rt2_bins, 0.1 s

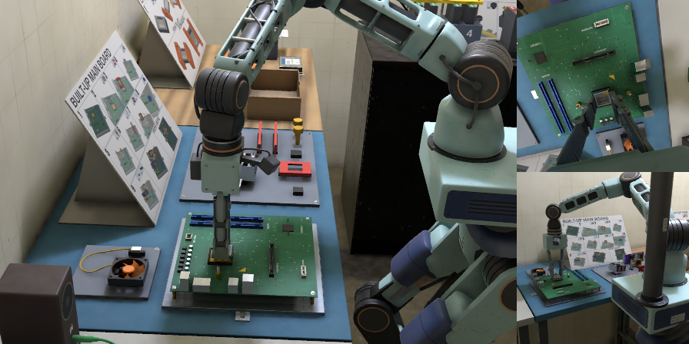R 476 247 58, -1 0 -100, -6 100 0, 30. Base. Camera 344 1208 727, 7 -88 -48, -100 -9 3

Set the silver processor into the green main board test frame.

0 129 128 127 128 128 128 204 128 128 128
